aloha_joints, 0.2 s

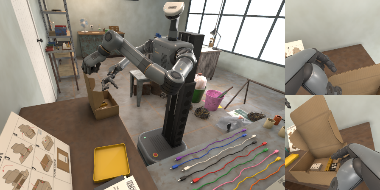R joints 4 69 -30 125 88 -18 39, 487 -121 87, -8 87 -49, 100 10 0, 69, tips 17 -13 122, 29 101 125, 6 43 75, -13 40 67. L joints 62 55 -40 114 58 -84 85, 619 85 316, 4 -40 -91, -97 -23 6, 22, tips 17 -20 123, 26 -73 125, 6 -44 75, -13 -41 67. Torso joints 652. Base. Camera 687 891 614, -38 -78 -49, -91 41 4
[1.074, 0.966, -0.698, 1.995, 1.019, -1.465, 1.486, 0.22, 0.017, -0.020, 0.123, 0.026, -0.073, 0.125, 0.006, -0.044, 0.075, -0.013, -0.041, 0.067, 0.066, 1.201, -0.529, 2.187, 1.533, -0.312, 0.672, 0.72, 0.017, -0.013, 0.122, 0.029, 0.101, 0.125, 0.006, 0.043, 0.075, -0.013, 0.040, 0.067, 0.652, 0.000, 0.000, 0.000]

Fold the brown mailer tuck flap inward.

[1.241, 0.813, -0.827, 1.836, 0.981, -1.565, 1.500, 0.23, 0.017, -0.019, 0.124, 0.026, -0.072, 0.125, 0.006, -0.044, 0.075, -0.013, -0.041, 0.067, 0.062, 1.175, -0.536, 2.151, 1.610, -0.316, 0.581, 0.72, 0.017, -0.013, 0.122, 0.029, 0.105, 0.123, 0.006, 0.043, 0.075, -0.013, 0.040, 0.067, 0.652, 0.000, 0.000, 0.000]
